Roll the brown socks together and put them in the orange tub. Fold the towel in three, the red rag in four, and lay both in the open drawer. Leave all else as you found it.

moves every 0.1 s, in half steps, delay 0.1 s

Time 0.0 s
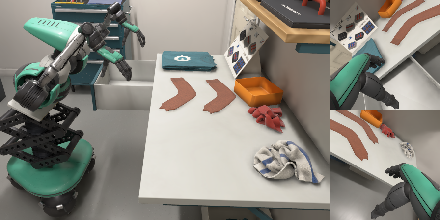C531 R450628534501600499599499487096t515488623i521606624m504606625r487607622l472604602e375632491 L456637665499600500401499513096t515512623i521394624m504394625r487393622l472396602e396638728

hold
R498494500 L498494500
R496482500e504494502 L496482500e504494498
R494468502500500498500e504482502 L494468500500500498500e506484496
R494456502e500468504 L494458500e500470498
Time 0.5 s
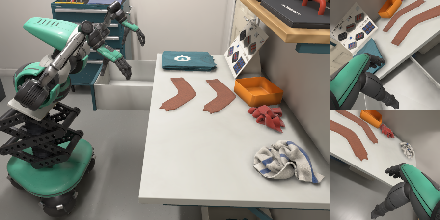C531 R449626534501600500599499487096t515488623i521606624m504606625r487607622l472604602e376632492 L455635665500600500401500513096t515512623i521394624m504394625r487393622l472396602e397638728

R492448500500500498500e498458506 L494450502500500498500e498462496
R496444500e500456508 L496444502e504460492
R500446500e496450508 L500446500e500454492
R500450500e490448506 L500450500e492450496
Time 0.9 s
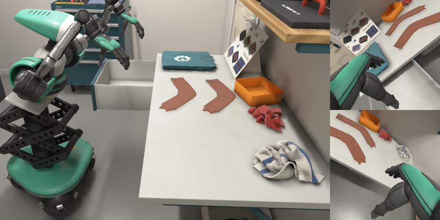C531 R448614535502600500599498488096t515488623i521606624m504606625r487607622l472604602e376624493 L454624665501600500401501513096t515512623i521394624m504394625r487393622l472396602e397630726

R498454500e488450504 L498456500e488450498
R500452500e488448506 L500452500e490450496
R500458500e488454504 L502458500e492454498
R502460500e490454506 L502458500e492456496
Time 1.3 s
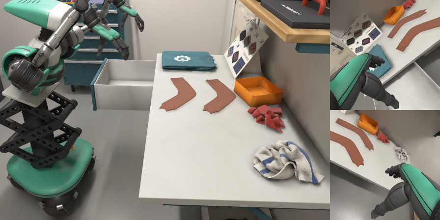C531 R448604535502600500599498487096t515488623i521606624m504606625r487607622l472604602e374613494 L454614665501600500401501513096t515512623i521394624m504394625r487393622l472396602e396620725

R502462500e490458504 L500464498e490462498
R500458500e490456506 L500458500e492460496
R500460500e490458504 L500462500e492462496
R500464500e490458504 L500462500e492462496
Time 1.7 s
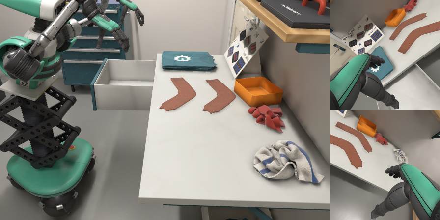C531 R448597535502600500599498487096t515488623i521606624m504606625r487607622l472604602e372603496 L454607665501600500401501513096t515512623i521394624m504394625r487393622l472396602e394611724

R502458500e490454506 L500458500e490456496
R500454500e492450508 L500454500e492454494
R500454500e492450508 L502454500e496458492
R502460500e492456506 L502460500e496462492
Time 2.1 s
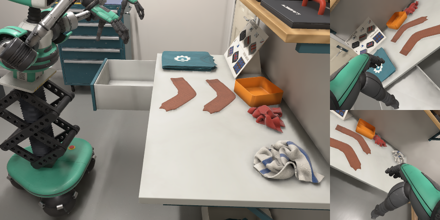C531 R448587535501600500599499487096t515488623i521606624m504606625r487607622l472604602e370594497 L454597665501600500401501513096t515512623i521394624m504394625r487393622l472396602e392602723

R504464500e494458508 L504464500e498464490
R504466500e494458506 L504466500500500502500e496466492
R502472500e492462504 L502474500e496470492
R502484498500500502500e496478504 L502484498e500488494
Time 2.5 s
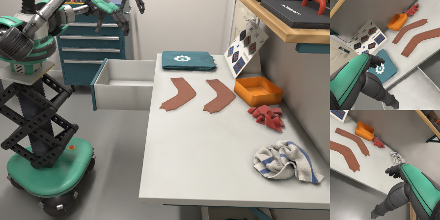C531 R449581535501600500599499487096t515488623i521606624m504606625r487607622l472604602e369584498 L455590665500600500401500513096t515512623i521394624m504394625r487393622l472396602e392595722

R502496498 L502496498e506502492
hold
hold
hold
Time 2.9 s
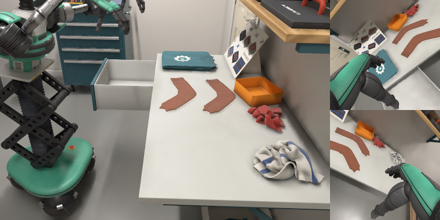C531 R449579534500600500599500487096t515488623i521606624m504606625r487607622l472604602e368582499 L456588665500600500401500513096t515512623i521394624m504394625r487393622l472396602e392594720

R496496502
E499503
R500498500 E495521
E489551
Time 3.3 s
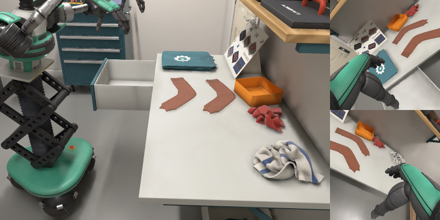C531 R449579535500600500599500487096t515488623i521606624m504606625r487607622l472604602e368582499 L455588665500600500401500513096t515512623i521394624m504394625r487393622l472396602e392594720

E482585
E476608
E475614
E478600
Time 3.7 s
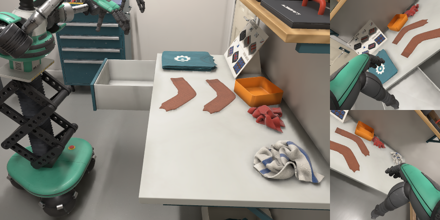C531 R450579534500600500599500487096t515488623i521606624m504606625r487607622l472604602e368582499 L456588665500600500401500513096t515512623i521394624m504394625r487393622l472396602e392594720

E485568
hold
hold
hold
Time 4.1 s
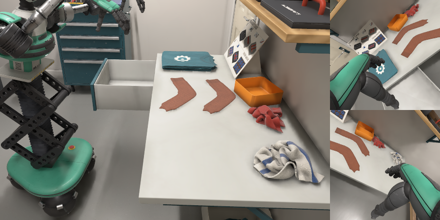C531 R450579534500600500599500487096t515488623i521606624m504606625r487607622l472604602e368582499 L456588665500600500401500513096t515512623i521394624m504394625r487393622l472396602e392594720

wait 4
R500500502502500500500
R503502508506500499500
R506506517514502498500
R512508529522502497500
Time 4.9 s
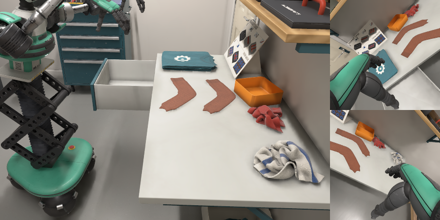C531 R450579535500600500599500487096t515488623i521606624m504606625r487607622l472604602e368582499 L456588665500600500401500513096t515512623i521394624m504394625r487393622l472396602e392594720

R515512540532502498500
R518512550540504499500
R519512558551506502500
R520508566561508503500e506524499
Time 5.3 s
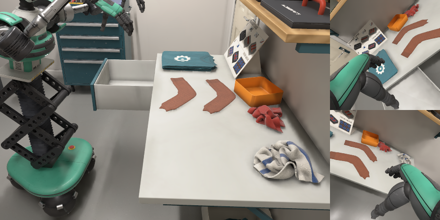C531 R453582544502598522599501486096t515488623i521606624m504606625r487607622l472604602e370585499 L456588665500600500401500513096t515512623i521394624m504394625r487393622l472396602e392594720

R521502572571512507500e500524496
R519494574580514512500
R521482572589518519500
R522472564598522526500e502540498
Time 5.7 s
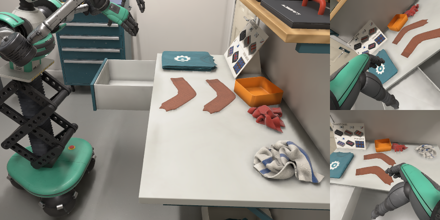C531 R457582558501581559598512482096t515488623i521606624m504606625r487607622l472604602e370590499 L456588665500600500401500513096t515512623i521394624m504394625r487393622l472396602e392594720

R524460549607524533500e498540496
R530454531616526542500e496546497
R537448508623526551500e496546499
R543452491629522563500e496548500
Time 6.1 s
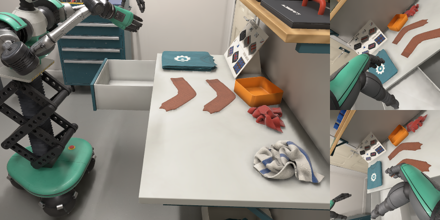C531 R463572572505513599587548490096t515488623i521606624m504606625r487607622l472604602e370599498 L456588665500600500401500513096t515512623i521394624m504394625r487393622l472396602e392594720

R545464490634514574500e501548506
R547486504638506586500e505546511
R552512514637498594500e512544519
R556546513636494602500e513546521
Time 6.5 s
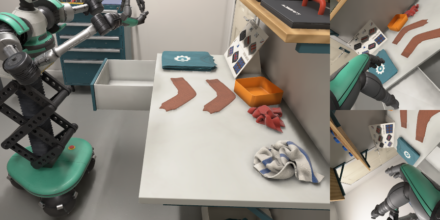C531 R473562571531436570555572542096t515488623i521606624m504606625r487607622l472604602e371608499 L456588665500600500401500513096t515512623i521394624m504394625r487393622l472396602e392594720

R562586509637494612500
R560626509636496620500
R549658518630500623500
R528668535613508617500
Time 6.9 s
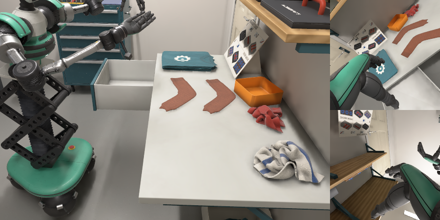C531 R488578570583445504510523597096t515488623i521606624m504606625r487607622l472604602e373618504 L456588665500600500401500513096t515512623i521394624m504394625r487393622l472396602e393594720

R511652537587518604500
R499634506563532589500
R489628461552544580500e500502504
R478632432548554577500e492504497
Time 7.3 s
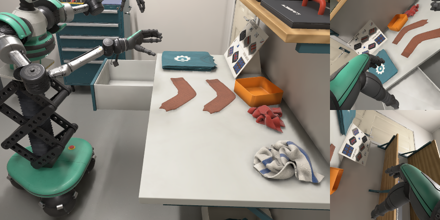C531 R492609574597515482522470593096t515488623i521606624m504606625r487607622l472604602e376623508 L456588665500600500401500513096t515512623i521394624m504394625r487393622l472396602e393594720

R462628424545560571500e489508495
R448620434543562567500e492514499
R447594448541564557500e501514506
R462556466544570543500e515512520
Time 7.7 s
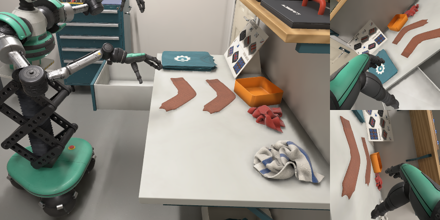C531 R484641559558574464576469558096t515488623i521606624m504606625r487607622l472604602e374625508 L455588665500600500401500513096t515512623i521394624m504394625r487393622l472396602e392594720

R480524482544572529500e526510533
R491502493540572517500e533508540
R494494497536570512500e533506540
R492492501531566508500
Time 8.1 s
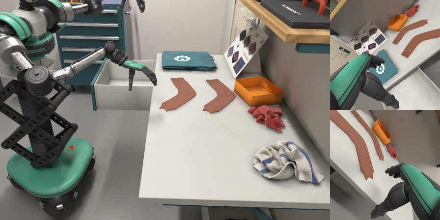C531 R477650555521594473598479505096t515488623i521606624m504606625r487607622l472604602e377627513 L456588665500600500401500513096t515512623i521394624m504394625r487393622l472396602e392594720

R490492503527560507500
R488494503523554505500
R486494504519548504500e520498528
R486494504514542502500
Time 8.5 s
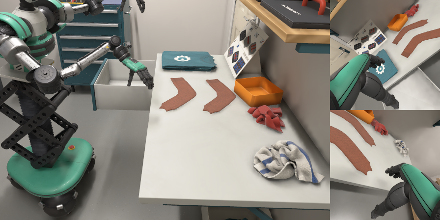C531 R474649556507599488591488460096t515488623i521606624m504606625r487607622l472604602e383629521 L456588665500600500401500513096t515512623i521394624m504394625r487393622l472396602e392594720

R488496503512536503500
R490496503508530503500
R492496503506522503500
R494496503504514501500
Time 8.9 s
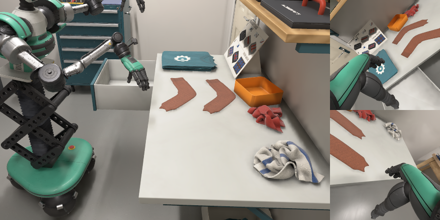C531 R471649557503600496577495436096t515488623i521606624m504606625r487607622l472604602e385629525 L456588665500600500401500513096t515512623i521394624m504394625r487393622l472396602e392594720

R496498500502508500500
hold
hold
L525530475t500499500i500501500m500501500r500501500l500501500
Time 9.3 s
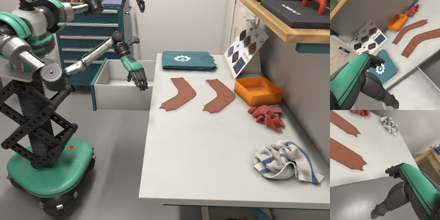C531 R470648558503600498572496431096t515488623i521606624m504606625r487607622l472604602e386629526 L456588665500600500401500513096t515512623i521394624m504394625r487393622l472396602e392594720

L550558451t500494501i500506501m500507500r500507500l500505503
L565576436t500489501i500511501m500512500r500512500l500508504
L565574436500502498500t500485501i500514501m500512500r500512500
L563572436t500487500i500512500m500512500r500512500l501507503
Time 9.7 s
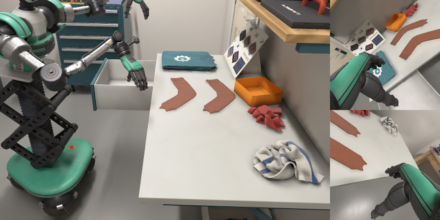C531 R470648558503600497572496431096t515488623i521606624m504606625r487607622l472604602e386629526 L462596659499600500401499513095t515508624i521398625m504398625r488397622l472398604e397597716

L561572438t500488500i500511500m500512500r500512500l501506503
L563572438500500496500t500487500i500511500m500512500r500512500l500510503
L563574436t500486500i500512500m500512500r500512500l500514502
L563572436t500494500i500507500l500510501e528518446
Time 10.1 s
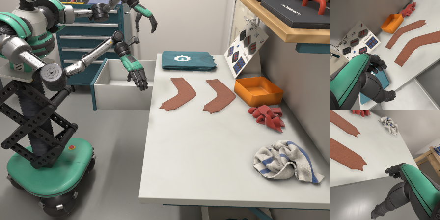C531 R470648558503600497572496431096t515488623i521606624m504606625r487607622l472604602e386629526 L475611646500600500401500514063t515492624i521414625m504413625r488413622l473407608e404603706

L563572436500502498500t500490499i500505500m500503500r500505500l500507499e527516442
L563570438500502496500t500501500m500502500l500496499e525516439
L563574438t500498500i500503500m500504500r500503500l500501499
L563572438500500496500t501489498i500509499m500505499r500503500l500504500
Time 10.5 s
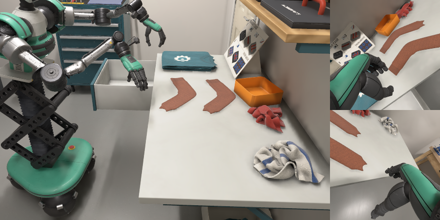C531 R470648558503600497572496431096t515488623i521606624m504606625r487607622l472604602e386629526 L490628631501600500401501515041t515480624i521424626m504423625r488423622l473420610e409606694

L563574438t500499500i500502500m500502500r500502500l500501500
L563572438501502496500t500492499i500505499m500503499r500501500l500503500
L559566440t499505501i500497500m500500501l500502500
L538542461
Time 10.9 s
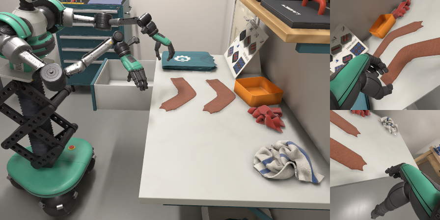C531 R470648558503600497572496431096t515488623i521606624m504606625r487607622l472604602e386629526 L503643618501600500401501515033t516476624i521429625m504427625r488426622l473421609e413609677

hold
L502500500
hold
R500500500 B500499500
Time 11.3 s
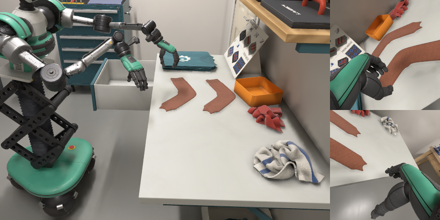C531 R470648557503600498572496431096t515488623i521606624m504606625r487607622l472604602e386629526 L507648613502600500401502516037t515479624i521427625m504427626r488426622l473424609e414609668

B504493502
B510481507
B517468512
L505502491500500500500 B523457516
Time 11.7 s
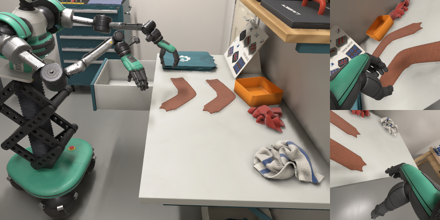C531 R472648556503600497572496431096t515488623i521606624m504606625r487607622l472604602e388629524 L508648613503600500401503515037t515479624i521427625m504427626r488426622l473424609e415609665

B528449518
B530445520
B529447520
B525453518
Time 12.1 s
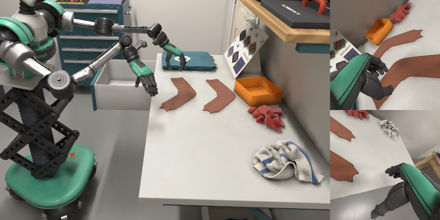C531 R481648544503600498575496434096t515488623i521606624m504606625r487607622l472604602e401629506 L516648602503600500401503511037t515479624i521427625m504427626r488426622l473424609e420609649

B521461514
B515472510
B508486505
B503496503
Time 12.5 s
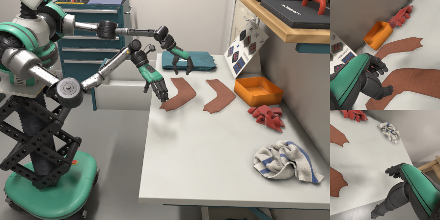C531 R493649531503600498578497438096t515488623i521606624m504606625r487607622l472604602e413629492 L524648591503600500400503506037t515479624i521427625m504427626r488426622l473424609e426609636

B504498503
B509496507
B515494511
B520491514
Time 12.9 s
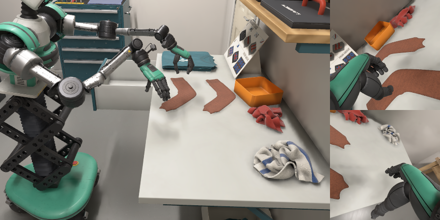C531 R495647532503600498579496439096t515488623i521606624m504606625r487607622l472604602e416629491 L526647592504600500400504504037t515479624i521427625m504427626r488426622l473424609e427609635

B524489517
B528488519
B531488522
B533487524
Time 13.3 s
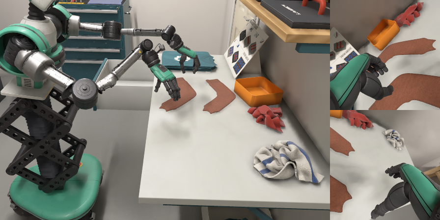C531 R507648535503600498582496443096t515488623i521606624m504606625r487607622l472604602e429629491 L535648596503600500400503500037t515479624i521427625m504427626r488426622l473424609e434609635

B535486526
B537485527
B539485527
B539485527
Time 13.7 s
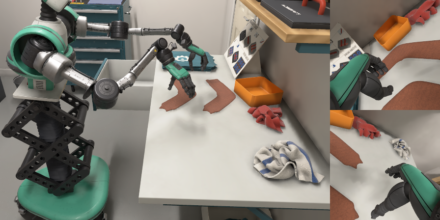C531 R524648541503600498586496449096t515488623i521606624m504606625r487607622l472604602e449629492 L547648604503600500400503492037t515479624i521427625m504427626r488426622l473424609e443609636

B538485527
B536485527
B535486525
B532487523
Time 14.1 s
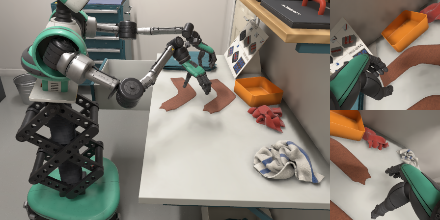C531 R542648549503600498590497456096t515488623i521606624m504606625r487607622l472604602e470629494 L560648614503600501401503485037t515479624i521427625m504427626r488426622l473424609e453609637

B529488521
B526489519
B523491516
B518492513
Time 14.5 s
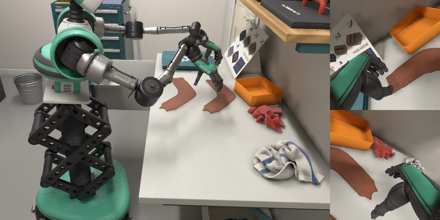C531 R554649556503600499592497461096t515488623i521606624m504606625r487607622l472604602e487629497 L568648621503600501402503479037t515479624i521427625m504427626r488426622l473424609e462609639

B513494509
B508496506
hold
hold
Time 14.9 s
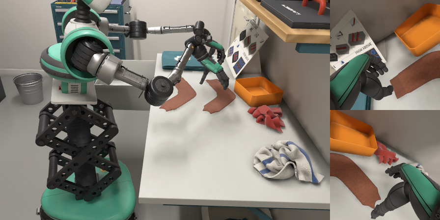C531 R561649560503600499593497464096t515488623i521606624m504606625r487607622l472604602e496629499 L574648626503600501403503476037t515479624i521427625m504427626r488426622l473424609e466609640

hold
R500510500t500505501i500495501m500494500r500494500l500496502 L500510500
R502522499t500511501i500489501m500489500r500489500l500492504 L502522499
R502530499t500511501i500488501m500488500r500488500l500492504 L502530499
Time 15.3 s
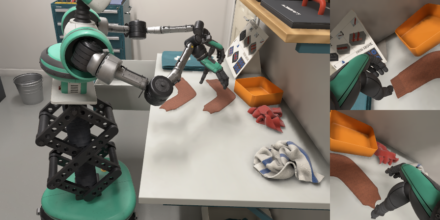C531 R561649561504600499593496464096t515489623i521605625m504605625r488606622l472604603e495629499 L573649627503600501403503476037t515479624i521427625m504427626r488426622l473424609e466610640

R502528499t500513500i500488500m500488500r500488500 L502526501
R501528498t500512500i500489500m500488500r500488500l501494503 L500526500
R501526498t500512500i500489500m500488500r500488500l501491503 L500528500
R501528498t500512500i500489500m500488500r500488500l500489502 L502528499
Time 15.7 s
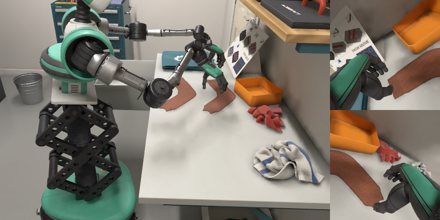C531 R562655560503600499593496464070t515504624i521589626m504590625r488590622l472595607e494631498 L574655626503600501403503476037t515479624i521427625m504427626r488426622l473424609e466612639

R502526499t500506500i500498500m500499500r500495500l500491501 L502526499
R502526499t501520497i500491499m500496499r500496500l500493500 L502526499
R502526499t500501500i500497500m500497500r500498500l500498500 L501528498
R500528500t500508499i500493499l500497500 L502528499
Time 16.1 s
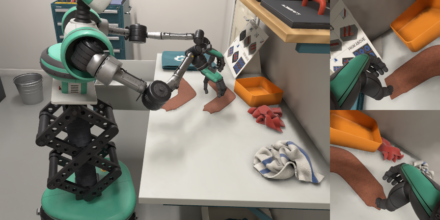C531 R562661560503600499593496465049t515517624i521580625m504582625r488580622l473583609e493633498 L574660626503600501403503476037t515479624i521427625m504427626r488426622l473424609e466614637

R500528500t499493501i500501500 L502526501
R502528499 L502526501
R502528499 L501528498
R500534500 L501536498
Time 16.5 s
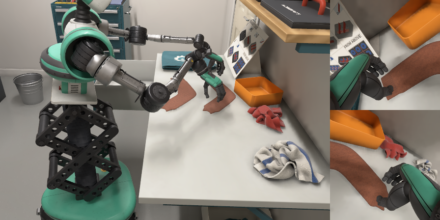C531 R563667560503600499593496465043t515519624i521576625m504577625r488578622l472580609e492635498 L575666626503600501403503476037t515479624i521427625m504427626r488426622l473424609e466616635

R500542500 L500544500
R500544500e494508498 L500544500
R500540500 L500538500501502498500
R501522498500502500500 L500522500
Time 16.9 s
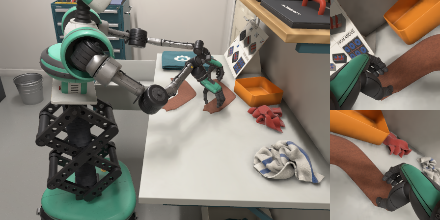C531 R563675560503600499594496465046t515517624i521577625m504577625r488578622l472580609e490638498 L575675626503600501403503476037t515479624i521427625m504427626r488426622l473424609e466619632

R498508499
hold
Lt500501500
Rt500502500i500498500m500497500r500497500l500497500 Lt500498500i500502500m500504499r500503500l500502500
Rt500504500i500496500m500495500r500495500l500495500 Lt500495500i500504500m500506499r500505500l500504500
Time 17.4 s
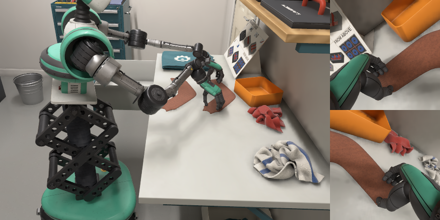C531 R563677560503600499593497464045t515517624i521577625m504577625r488578622l472580609e490638498 L575677626504600501403504476037t515479624i521427625m504427626r488426622l473424609e466620632

Ri500496500m500495500r500495500l500495500 Lt500496500r500505500l500504500
Rt500504500i500496500m500495500r500495500l500495500 L502502501t500496500i500504500m500505500r500505500l500504500
Rt500504500i500496500m500495500r500495500l500495500 Lt500496500i500504500m500504500r500505500l500505500
Ri500496500m500495500r500495500l500495500 Li500504500m500504500r500505500l500505500
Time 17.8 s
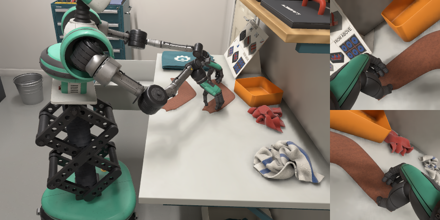C531 R563677560503600499593497464039t515519624i521573625m504572625r488573622l472574609e490638498 L575677626504600501403504476028t515475624i521431625m504433625r488431622l473428609e466620632

Rt500504500i500496500m500495500r500495500l500495500 Lt500496500i500504500m500505500r500505500l500505500
Rt500504500i500496500m500495500r500495500l500495500 Lt500496500i500504500r500505500l500505500
Rt501504500i500496500m500495500r500495500l500495500 Lt500496500i500504500m500504500r500505500l500506500
Rt501505500i500496500m500495500r500495500l500495500 Lt500496500i500504500m500505500r500505500l500506500
